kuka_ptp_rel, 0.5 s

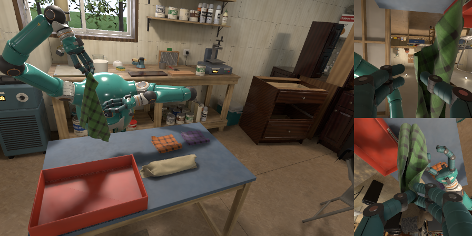R joints 160 69 -64 87 123 -102 -81, 437 -103 438, 29 41 -87, -86 50 -6, 0, tips 0 -4 142, 12 8 145, -12 8 145. L joints 108 81 -58 135 -56 14 69, 396 -36 245, 7 -98 -18, 100 7 1, 24, tips 0 20 144, 12 -21 146, -12 -21 146. Torso joints 321. Base. Camera 1330 -113 689, -79 40 -46, 40 91 11

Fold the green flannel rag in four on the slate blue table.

L: PTP_REL {A1 19.38, A2 -6.53, A3 -23.37, A4 -2.32, A5 -14.58, A6 -11.52, A7 15.17}
L: GRIP(32.2)
L: SET_thumb({thumb_x 0.0, thumb_y 1.4, thumb_z 0.1})
L: SET_middle({middle_x 0.0, middle_y -1.0, middle_z 0.0})
